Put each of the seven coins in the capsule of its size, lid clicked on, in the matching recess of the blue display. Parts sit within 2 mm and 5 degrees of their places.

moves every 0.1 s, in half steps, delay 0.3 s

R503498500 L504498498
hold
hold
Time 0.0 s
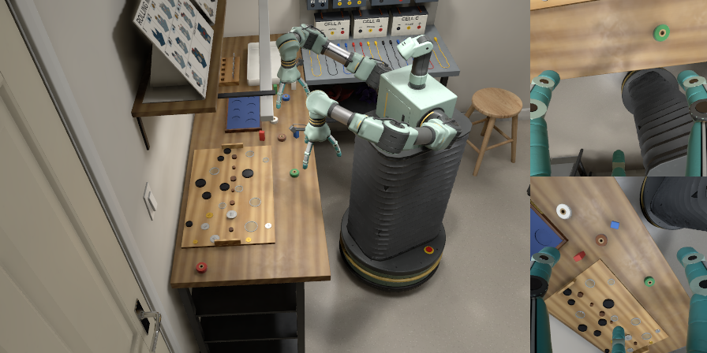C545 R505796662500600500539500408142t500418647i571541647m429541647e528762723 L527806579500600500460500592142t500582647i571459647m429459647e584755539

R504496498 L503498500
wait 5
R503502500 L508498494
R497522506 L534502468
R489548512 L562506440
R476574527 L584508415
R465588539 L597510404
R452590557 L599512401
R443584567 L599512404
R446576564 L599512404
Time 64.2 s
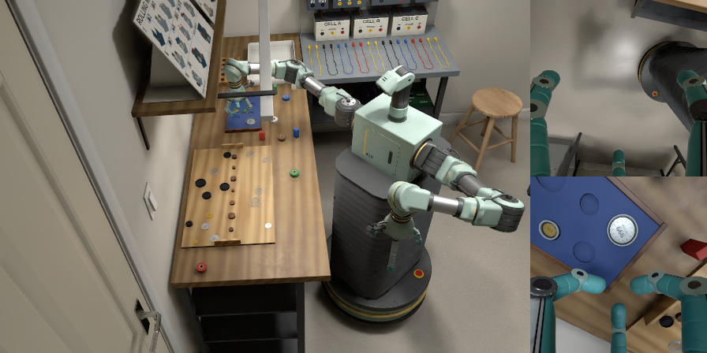C545 R446838692500600502514502401033t500475632i520512632m479512633e513795706 L579812471500600500434500575142t500582647i571459647m429459647e648765463

R533496349499496499500
R533496349499496499500
R531496351499494499500
R531496351
R531496351500494500500
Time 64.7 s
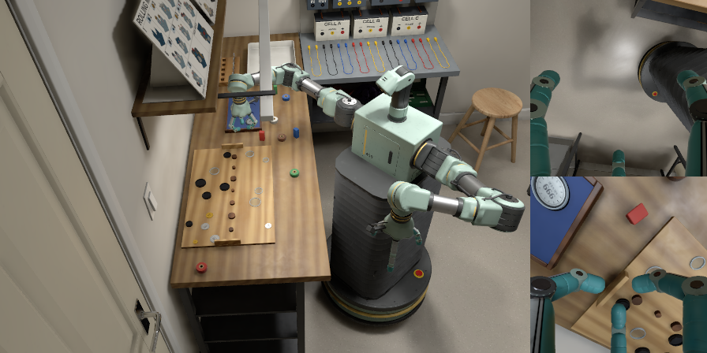C545 R451838665500600501516501401034t500474632i522512633m479512633e508797703 L579812471500600500434500575142t500582647i571459647m429459647e648765463

R531498351499494499500
R531498351
R531498351497496500500
R531496351499494501500e431484400
R531496351499494501500e432486391
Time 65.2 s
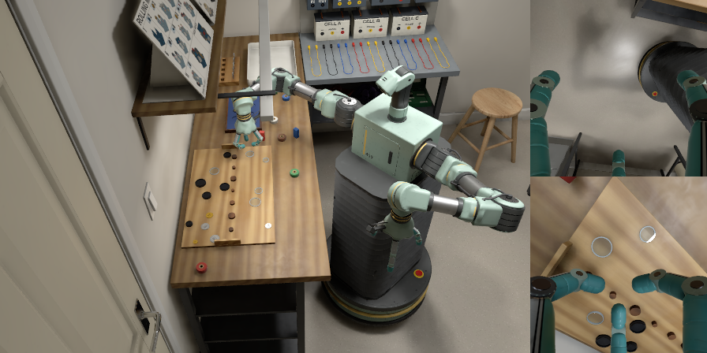C545 R457838632500600501520501402034t500474632i522512633m479512633e495795691 L579812471500600500434500576142t500582647i571459647m429459647e648765463

R531496351
R531496351499496499500
R531498351499496499500
R531498351499494499500e454494362
R533498352499494501500e462494359
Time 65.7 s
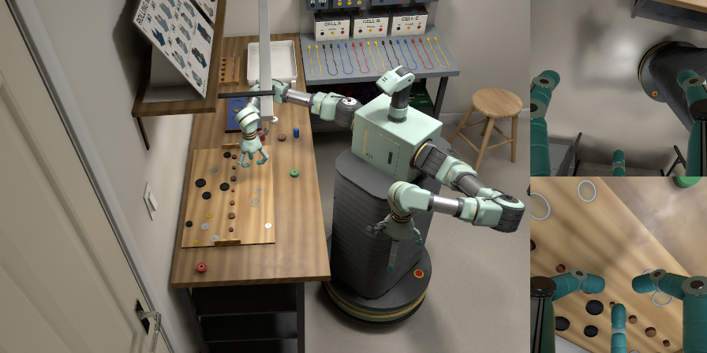C545 R463838602500600501524501403034t500474632i522512633m479512633e481792671 L579812471500600500434500575142t500582647i571459647m429459647e648765463

R533498352499494501500e472490354
R530500352e480496354
R530506352499496501500
R530516355499496501500
R529536362499494501500
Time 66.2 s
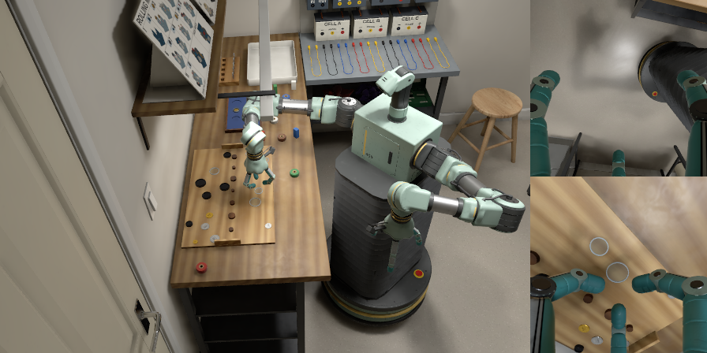C545 R469838573500600501527500404035t500474632i522512633m479512633e472791645 L579812471500600500434500575142t500582647i571459647m429459647e648765463

R527558377
R520574408499494499500
R514576440
R507558471497496500500
hold
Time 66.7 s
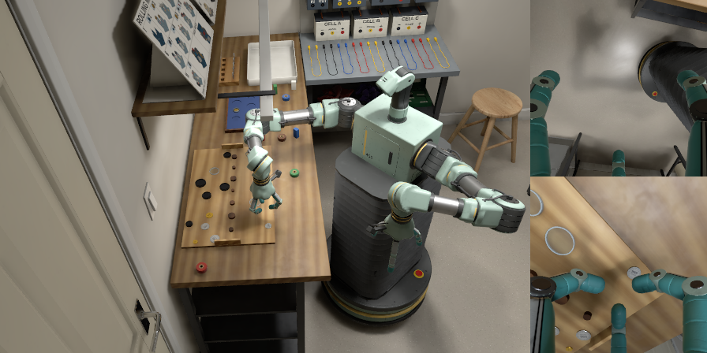C545 R475845545500600501530501405035t500474632i522512633m479512633e472793617 L579812471500600500434500576142t500582647i571459647m429459647e648765463

hold
hold
hold
hold
hold
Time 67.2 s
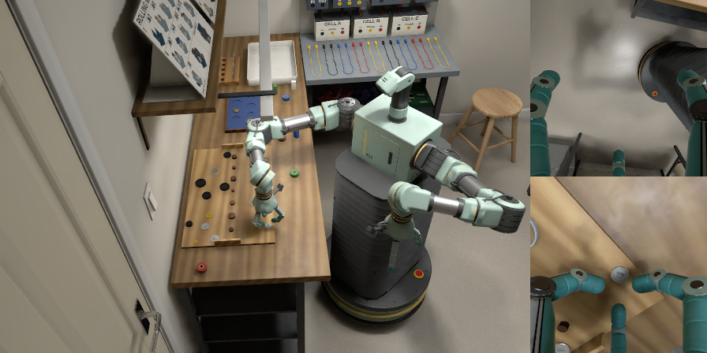C545 R476854539500600500532500405035t500474632i522512633m479512633e473800610 L579812471500600500434500576142t500582647i571459647m429459647e648765463

R500498506
hold
R500498506
hold
R500498503
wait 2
R504516501
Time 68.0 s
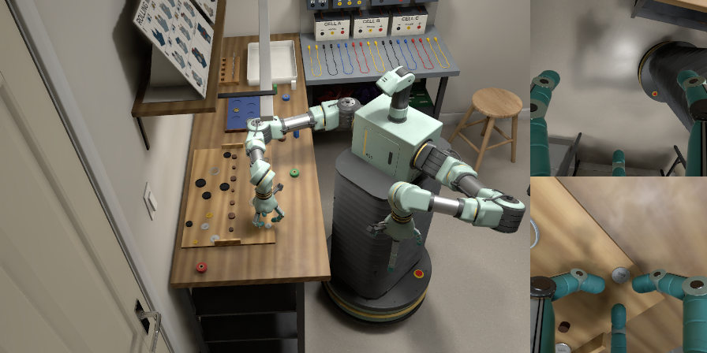C545 R476854540500600500532500405035t500474632i522512633m479512633e473800610 L579812471500600500434500575142t500582647i571459647m429459647e648765463

R507534501
R507544501
R507540501
R504530501
R501520501
R500512503
R500504503
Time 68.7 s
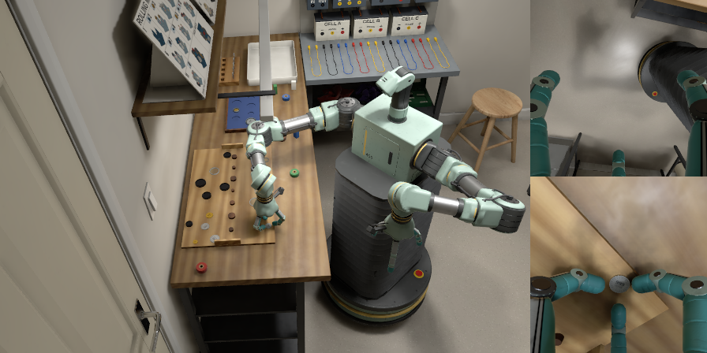C545 R476860539500600500532500405035t500474632i522512633m479512633e473804610 L579812471500600500434500576142t500582647i571459647m429459647e648765463

hold
hold
Rt500506500i496498500m504498500
hold
Ri496498500m504498500
Rt500503500i496498500m504498500
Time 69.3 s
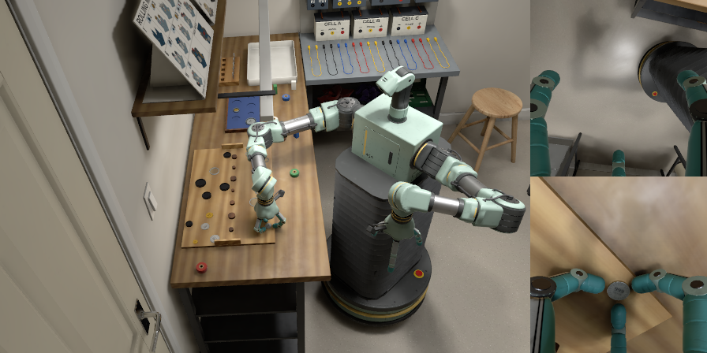C545 R476862539500600499532500405034t500474632i522512632m479512633e473805610 L579812471500600500434500575142t500582647i571459647m429459647e648765463

Ri496498500m504498500
Rt500503500i496498500m504498500
Rt500499500i500500501m500500501
Rt500501499i497499498m502498498
Rt500502498i496497497m504497497
hold
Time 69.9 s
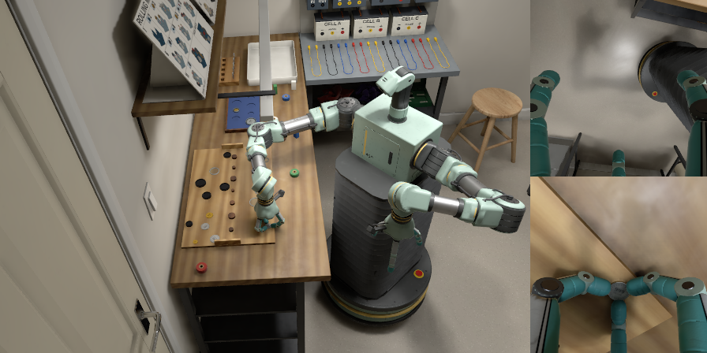C545 R476862539500600500532500405021t500482633i516509633m485509633e473805610 L579812471500600500434500575142t500582647i571459647m429459647e648765463

R500496503i496498498m504498498
R500488503
R498470509500498500500
R495448517500492500500
R485436543500486500500
R470440578500482500500
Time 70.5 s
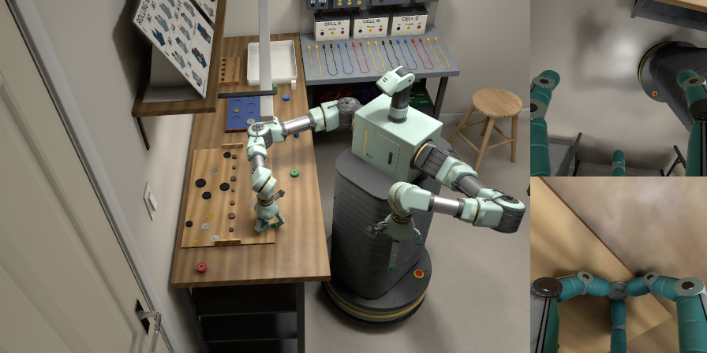C545 R476862539500600500532500405020t500481632i516509632m485508632e473805610 L579812471500600500434500575142t500582647i571459647m429459647e648765463

R457454609500480500500
R446474629500480500500
R445486636501480499500
R444494638501480499500
R445496639501480499500
